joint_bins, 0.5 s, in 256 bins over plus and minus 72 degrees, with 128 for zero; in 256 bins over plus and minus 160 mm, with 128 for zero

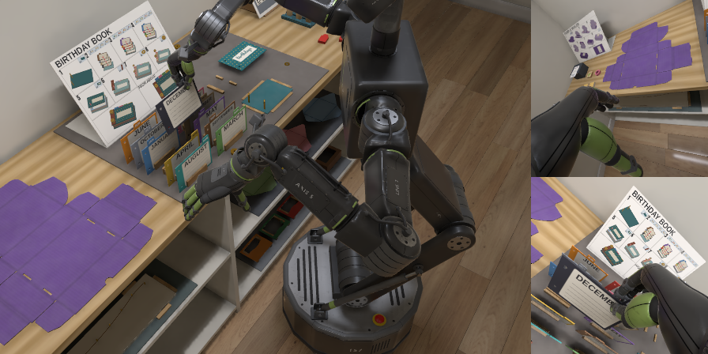R joints 107 25 -94 95 -107 95 -84, 532 -89 1054, -5 4 -100, 89 -46 -6, 0, tips 17 43 123, 22 55 126, 5 53 125, -13 52 121, -28 51 109. L joints 91 88 -61 119 85 -84 31, 402 391 1098, 0 -1 -100, -100 0 0, 96, tips 15 12 123, 21 -106 124, 4 -106 125, -13 -107 122, -28 -104 102. Torso joints 395. Base. Camera 274 1145 1990, 2 -69 -73, -100 -2 -2

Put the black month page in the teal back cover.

120 168 138 134 165 134 104 0 127 127 129 128 128 128 128 128 128 128 128 128 128 128 128 128 128 128 128 128 129 127 255 128 128 128 128 128 128 128 128 128 128 128 128 128 128 128 128 128 128 128
